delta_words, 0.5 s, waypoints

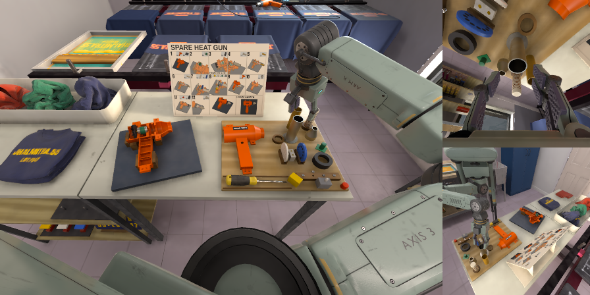R 283 381 486, 28 94 20, -59 0 80, 58. Base. Head 20 50. Camera 536, 0 77 64, 100 0 0

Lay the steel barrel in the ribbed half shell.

R left 1 down 46 away 3 tipaway 0 B500500500
